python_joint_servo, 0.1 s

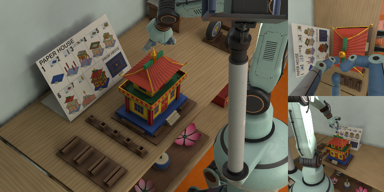R joints -22 -16 121 -31 53 -113, 373 46 382, 39 -23 -89, -78 44 -45, 9, tips 0 3 146, 15 9 111, -16 9 110. Torso joints 251. Base. Camera -365 1042 1394, 43 -54 -72, -78 -62 0
arm.servo_j([-0.379, -0.273, 2.107, -0.533, 0.922, -1.981])
arm.gripper.move(0.009)
arm.move_thumb(0.000, 0.003, 0.146)
arm.move_index(0.015, 0.009, 0.111)
arm.move_middle(-0.016, 0.009, 0.110)
torso.move(0.251)
base.move(0.000, 0.000, 0.000)

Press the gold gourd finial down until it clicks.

arm.servo_j([-0.379, -0.272, 2.109, -0.534, 0.919, -1.979])
arm.move_thumb(0.000, 0.000, 0.147)
arm.move_index(0.017, 0.010, 0.109)
arm.move_middle(-0.016, 0.009, 0.108)
